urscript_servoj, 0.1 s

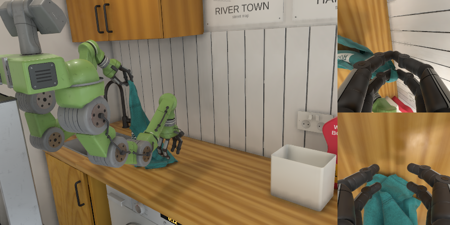R joints -21 29 24 66 119 154 -44, 582 13 996, 5 10 -99, -100 -3 -5, 46, tips 18 -31 147, 18 31 147, -18 31 147, -18 -31 147. L joints 14 6 85 74 89 -165 -113, 557 264 1324, 73 -3 -69, 68 -9 73, 0, tips 18 3 147, 18 -6 149, -18 -5 148, -18 10 148. Torso joints 758. Base. Camera -300 -1005 1567, 64 72 -27, 74 -67 -8
servoj([-0.3628, 0.5089, 0.4257, 1.1594, 2.0806, 2.6929, -0.7741]) # right
rq_move(163) # right
set_thumb([0.018, -0.031, 0.147]) # right
set_index([0.018, 0.031, 0.147]) # right
set_middle([-0.018, 0.031, 0.147]) # right
set_ring([-0.018, -0.031, 0.147]) # right
servoj([0.2494, 0.0972, 1.4773, 1.2988, 1.5554, -2.8804, -1.9800]) # left
rq_move(255) # left
set_thumb([0.018, 0.003, 0.147]) # left
set_index([0.018, -0.006, 0.149]) # left
set_middle([-0.018, -0.005, 0.148]) # left
set_ring([-0.018, 0.010, 0.148]) # left
set_torso([0.758])
set_base([0.000, 0.000, 0.0000])

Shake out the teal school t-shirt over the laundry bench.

servoj([-0.3897, 0.5546, 0.3500, 1.1492, 2.0967, 2.6501, -0.6337]) # right
rq_move(180) # right
set_thumb([0.018, -0.025, 0.146]) # right
set_index([0.018, 0.023, 0.146]) # right
set_middle([-0.018, 0.023, 0.146]) # right
set_ring([-0.018, -0.023, 0.146]) # right
servoj([0.2499, 0.0980, 1.4758, 1.2998, 1.5554, -2.8796, -1.9807]) # left
rq_move(254) # left
set_thumb([0.018, -0.024, 0.131]) # left
set_index([0.018, 0.034, 0.121]) # left
set_middle([-0.018, 0.032, 0.121]) # left
set_ring([-0.018, -0.028, 0.123]) # left
set_base([0.000, 0.000, 0.0001])
